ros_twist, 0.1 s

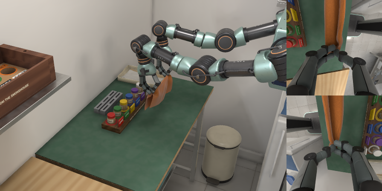R 610 -89 260, -23 6 -97, 97 0 -23, 0, tips 0 -4 142, 12 7 145, -12 5 144. L 609 101 260, -23 -3 -97, -97 -1 23, 0, tips 0 7 142, 12 -4 145, -12 -6 144. Base. Camera 57 1355 1106, 36 -76 -54, -90 -44 2

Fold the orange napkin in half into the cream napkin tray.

right_twist: {linear: {x: 0.009, y: -0.003, z: -0.007}, angular: {x: 0.00, y: 0.00, z: 0.00}}
right_gripper: {position: 0.000}
right_thumb: {thumb_x: 0.000, thumb_y: 0.000, thumb_z: 0.000}
right_index: {index_x: 0.000, index_y: 0.000, index_z: 0.000}
right_middle: {middle_x: 0.000, middle_y: 0.000, middle_z: 0.000}
left_twist: {linear: {x: 0.009, y: -0.002, z: -0.006}, angular: {x: 0.00, y: 0.00, z: 0.00}}
left_gripper: {position: 0.000}
left_thumb: {thumb_x: 0.000, thumb_y: 0.000, thumb_z: 0.000}
left_index: {index_x: 0.000, index_y: 0.000, index_z: 0.000}
left_middle: {middle_x: 0.000, middle_y: 0.000, middle_z: 0.000}
cmd_vel: {linear: {x: 0.144, y: -0.004}, angular: {z: -0.22}}
